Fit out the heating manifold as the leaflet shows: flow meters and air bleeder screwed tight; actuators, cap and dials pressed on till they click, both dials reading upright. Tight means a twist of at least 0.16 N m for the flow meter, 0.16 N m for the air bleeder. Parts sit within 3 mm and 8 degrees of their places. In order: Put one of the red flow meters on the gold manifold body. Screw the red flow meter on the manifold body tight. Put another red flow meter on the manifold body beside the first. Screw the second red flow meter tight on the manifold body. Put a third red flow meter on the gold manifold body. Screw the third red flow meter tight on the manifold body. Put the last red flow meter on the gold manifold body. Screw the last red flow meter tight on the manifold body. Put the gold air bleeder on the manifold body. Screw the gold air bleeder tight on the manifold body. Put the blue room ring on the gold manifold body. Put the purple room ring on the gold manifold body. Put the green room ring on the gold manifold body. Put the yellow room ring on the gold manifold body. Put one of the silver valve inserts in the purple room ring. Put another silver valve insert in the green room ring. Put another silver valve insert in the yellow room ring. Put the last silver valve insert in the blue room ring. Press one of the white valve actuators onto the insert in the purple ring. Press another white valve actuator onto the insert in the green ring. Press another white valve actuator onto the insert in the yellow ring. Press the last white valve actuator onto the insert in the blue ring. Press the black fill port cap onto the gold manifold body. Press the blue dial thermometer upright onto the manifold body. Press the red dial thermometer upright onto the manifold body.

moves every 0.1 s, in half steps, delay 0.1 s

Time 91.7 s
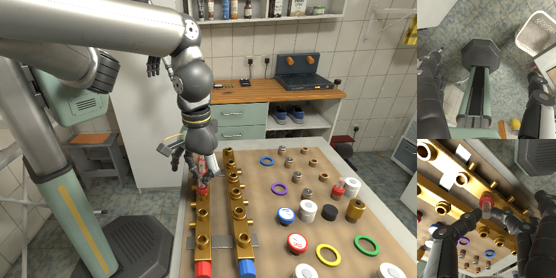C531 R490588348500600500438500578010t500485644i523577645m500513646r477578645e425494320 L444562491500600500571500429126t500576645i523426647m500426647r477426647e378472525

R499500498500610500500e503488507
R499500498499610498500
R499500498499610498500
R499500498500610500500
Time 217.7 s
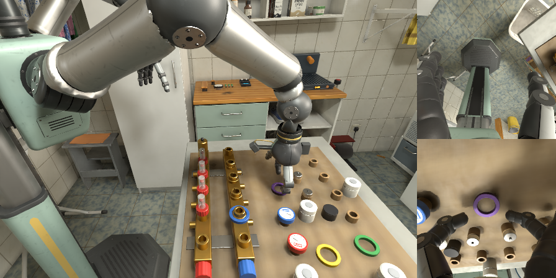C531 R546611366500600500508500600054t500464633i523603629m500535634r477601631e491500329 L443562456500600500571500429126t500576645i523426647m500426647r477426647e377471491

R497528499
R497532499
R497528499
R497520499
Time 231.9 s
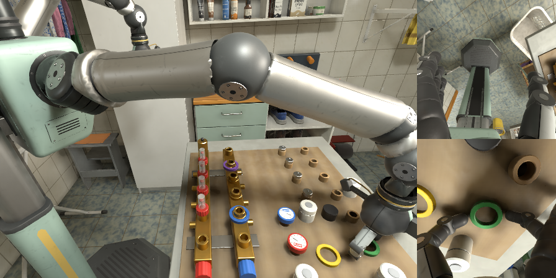C531 R583619320500600500587500550053t500464632i523602630m500535634r477602629e508521333 L436562459500600500582500443126t500576645i523426647m500426647r477426647e364472481

Rt500505497m500495496
hold
Rm500495498
Rm500495500
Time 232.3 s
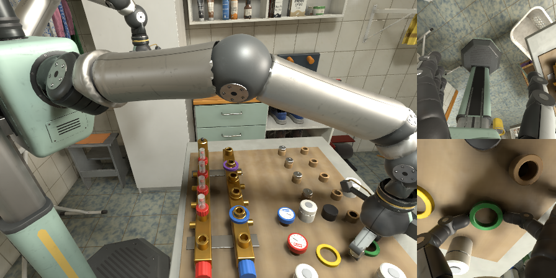C531 R583620320500600500587500550046t500467629i523602630m500531631r477602629e508521333 L436562459500600500582500443126t500576645i523426647m500426647r477426647e364472481

Rt500498503m500498500
Rt500501502i500498502m500495498r500496503
Ri500495504r500494505
Rt500502499i500493506m500494498r500494505
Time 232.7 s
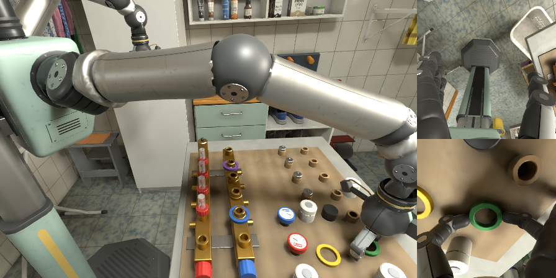C531 R583620320500600500587500550044t500467630i523601631m500529630r477600631e508521332 L436562459500600500582500443126t500576645i523426647m500426647r477426647e364472481

R494496499i500493505m500495499r500494505
R494492499t500502499i500494505r500494505
R494482499t500503499i500494504r500493505
R492474502i500494505r500495503
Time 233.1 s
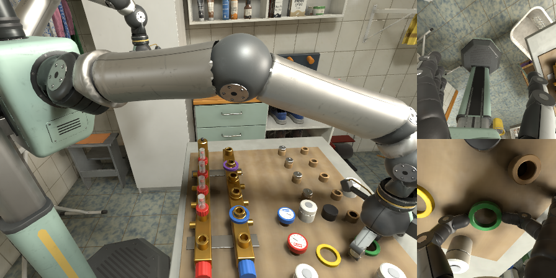C531 R583619320500600500587500550043t500467630i523595636m500528630r477594637e508521332 L436562459500600500582500443126t500576645i523426647m500426647r477426647e364472481

R483456508500502500500
R471442515i500496503r500497502
R464442521500502500500i500498501r500495503
R458458522i500500499
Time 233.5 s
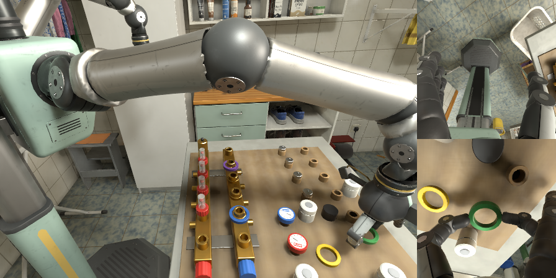C531 R580609322500600500587499549043t500467630i523589640m500528630r477588640e506516328 L436562459500600500582500443126t500576645i523426647m500426647r477426647e364472481

R458470522498502500500i500501499r500498501e475464473
R458472522i500498501r500499500e475454481
R447470529500504502500i500495503r500499500e470454478
R427468541r500498501e459456464
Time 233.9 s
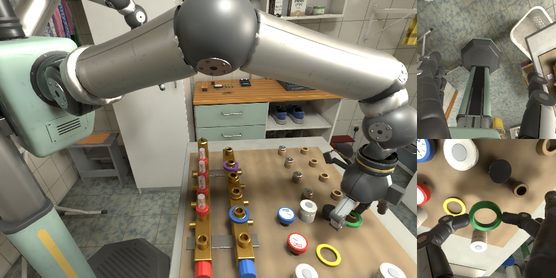C531 R571603327500600499588500548043t500467630i523588640m500528630r477584642e500507321 L436562459500600500582500443126t500576645i523426647m500426647r477426647e364472481

R413470549502504500500e454460459
R409474552500504500500e455466463
R408478554500504502500e460472470
R410482554500504502500e464478476
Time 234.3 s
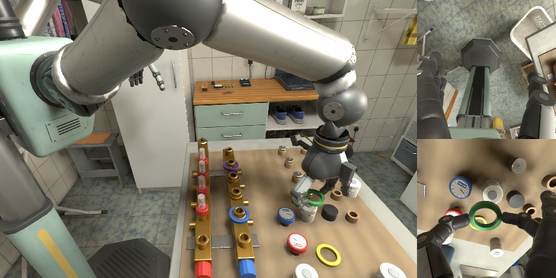C531 R553597338501600499589500545043t500467630i523584642m500528630r477583643e489497313 L436562459500600500582500443126t500576645i523426647m500426647r477426647e364472481

R412488553500504502500e468486479
R410490554500504502500e473490480
R410492554502504502500e478492483
R410496554502504500500
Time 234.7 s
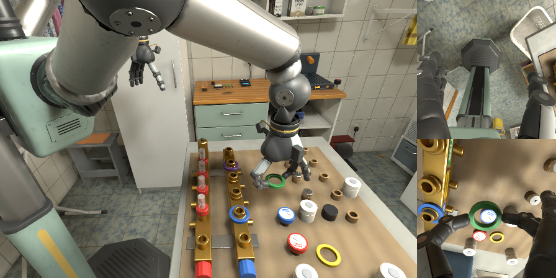C531 R534595350500600499591500542043t500467630i523584642m500528630r477583643e481493307 L436562459500600500582500443126t500576645i523426647m500426647r477426647e364472481

R414502553500504500500
R417506550500504502500
R433512540500504502500
R453516527
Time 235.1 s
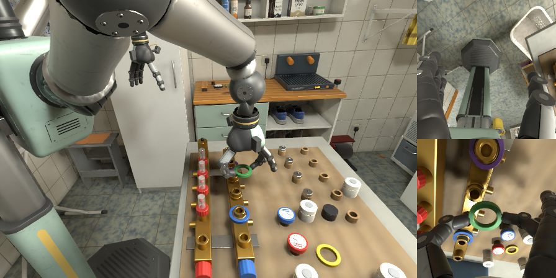C531 R516596361501600500592500539043t500467630i523584642m500528630r477583643e478493305 L436562459500600500582500443126t500576645i523426647m500426647r477426647e364472481

R471514515t500504498i500498501m500496500r500499500
hold
hold
R498498498
